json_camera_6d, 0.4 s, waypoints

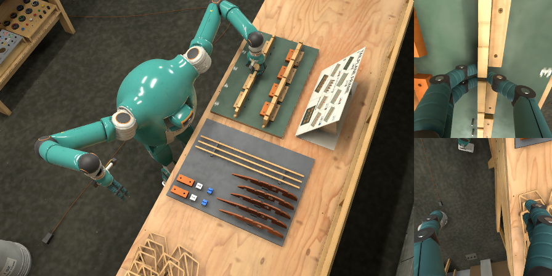R -386 197 1549, 11 46 88, 83 45 -33, 126, tips 0 -75 146, 12 74 147, -12 74 147. L 253 -344 1986, 12 47 87, -89 -34 30, 7, tips 0 11 145, 12 -13 146, -12 -12 146. Base. Camera 1681, -6 -45 -89
{"right": {"position": [-0.386, 0.197, 1.549], "rotation": [0.546, -0.768, 0.335, 0.831, 0.445, -0.333], "gripper": 0.126, "thumb": [0.000, -0.075, 0.146], "index": [0.012, 0.074, 0.147], "middle": [-0.012, 0.074, 0.147]}, "left": {"position": [0.253, -0.344, 1.986], "rotation": [-0.437, 0.815, -0.381, -0.892, -0.336, 0.304], "gripper": 0.007, "thumb": [0.000, 0.011, 0.145], "index": [0.012, -0.013, 0.146], "middle": [-0.012, -0.012, 0.146]}, "base": [0.000, 0.000, 0.000]}

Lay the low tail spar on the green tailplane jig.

{"right": {"position": [-0.386, 0.197, 1.549], "rotation": [0.546, -0.768, 0.335, 0.831, 0.445, -0.333], "gripper": 0.126, "thumb": [0.000, -0.075, 0.146], "index": [0.012, 0.074, 0.147], "middle": [-0.012, 0.074, 0.147]}, "left": {"position": [0.252, -0.345, 1.987], "rotation": [-0.437, 0.815, -0.381, -0.892, -0.337, 0.302], "gripper": 0.012, "thumb": [0.000, 0.013, 0.145], "index": [0.012, -0.016, 0.146], "middle": [-0.012, -0.016, 0.146]}, "base": [0.000, 0.000, 0.000]}
